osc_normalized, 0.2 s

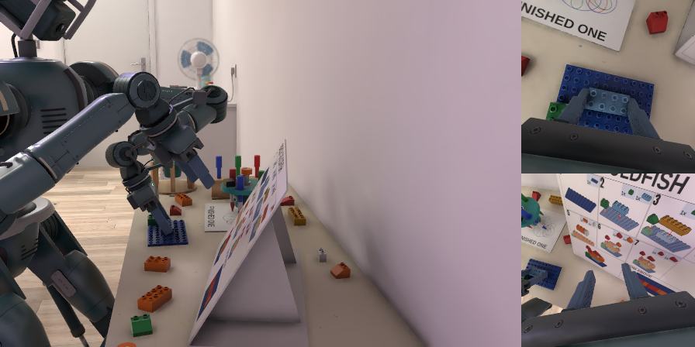R 483 -130 224, 36 46 -81, 79 -61 0, 44. L 294 122 26, 44 21 -87, 44 -90 0, 62. Base. Camera 831 -1032 473, -24 94 -24, 97 25 2

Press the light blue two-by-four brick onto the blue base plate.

[0.000, 0.000, 0.000, 0.000, 0.000, 0.000, 0.19, 0.006, -0.006, 0.038, -0.006, 0.000, 0.000, 0.04, 0.000, 0.000, 0.000]
